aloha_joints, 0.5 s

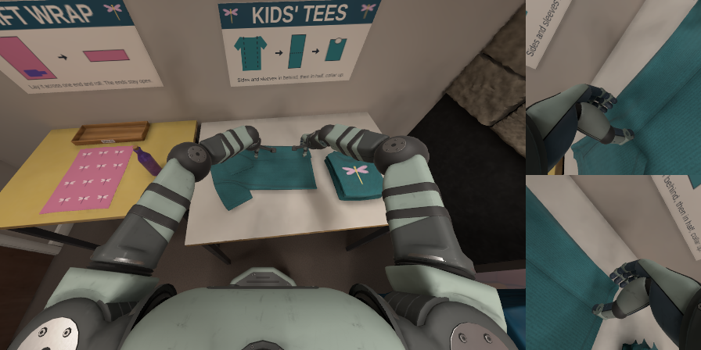R joints 95 19 46 59 27 7 -38, 691 -192 52, 6 1 -100, 100 0 6, 54, tips 13 6 105, 17 72 105, 3 72 105, -11 73 102. L joints 90 -6 50 43 39 6 -30, 681 29 49, 4 1 -100, -100 1 -4, 53, tips 13 -6 104, 18 -72 105, 3 -72 105, -10 -73 102. Torso joints 756. Base. Head 0 56. Camera 128 -1 676, 55 0 -83, 0 -100 0
[1.569, -0.098, 0.865, 0.753, 0.682, 0.105, -0.522, 0.66, 0.013, -0.006, 0.104, 0.018, -0.072, 0.105, 0.003, -0.072, 0.105, -0.010, -0.073, 0.102, 1.653, 0.325, 0.802, 1.037, 0.469, 0.120, -0.667, 0.66, 0.013, 0.006, 0.105, 0.017, 0.072, 0.105, 0.003, 0.072, 0.105, -0.011, 0.073, 0.102, 0.756, 0.000, 0.000, 0.000, 0.000, 0.979]

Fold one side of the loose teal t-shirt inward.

[1.557, -0.117, 0.862, 0.729, 0.683, 0.102, -0.522, 0.66, 0.013, -0.006, 0.104, 0.018, -0.072, 0.105, 0.003, -0.072, 0.105, -0.010, -0.073, 0.102, 1.650, 0.325, 0.801, 1.044, 0.467, 0.128, -0.664, 0.67, 0.013, 0.006, 0.104, 0.017, 0.073, 0.105, 0.003, 0.072, 0.105, -0.010, 0.073, 0.102, 0.756, 0.000, 0.000, 0.000, 0.001, 0.978]
